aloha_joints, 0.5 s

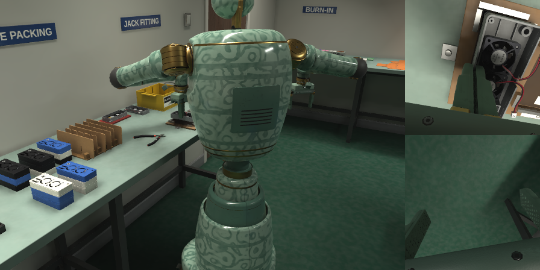R joints -34 75 30 119 105 -101 52, 324 -473 65, 0 0 -100, 0 100 0, 110. L joints 72 44 -85 126 -149 110 90, 369 157 57, 1 0 -100, 70 -71 0, 1. Torso joints 301. Base. Camera -1173 489 607, 89 -25 -38, -27 -96 0
[1.265, 0.763, -1.477, 2.192, -2.599, 1.927, 1.569, 0.01, -0.595, 1.313, 0.523, 2.070, 1.829, -1.756, 0.905, 1.00, 0.301, 0.000, 0.000, 0.000]

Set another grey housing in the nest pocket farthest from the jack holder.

[1.213, 0.756, -1.498, 2.157, -2.637, 1.875, 1.577, 0.00, -0.595, 1.313, 0.523, 2.070, 1.829, -1.756, 0.906, 1.00, 0.301, 0.000, 0.000, 0.000]
